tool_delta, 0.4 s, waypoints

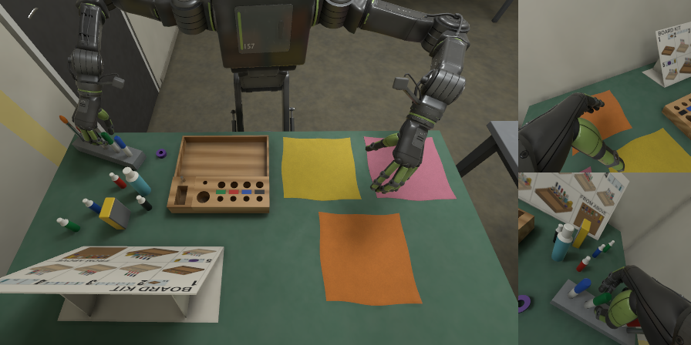R -510 639 527, 0 100 1, -34 1 -94, 26, tips 15 27 124, 24 68 125, 6 68 125, -10 40 65, -22 39 59. L 276 556 346, -46 89 3, 8 0 100, 96, tips 15 12 123, 21 -106 124, 4 -106 125, -13 -107 122, -28 -104 102. Base. Camera 760, -2 86 51, 100 2 0

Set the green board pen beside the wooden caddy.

R500501504500500500499t500502501i500497500m500496500r500500501l500500501 L500500500 B500500500
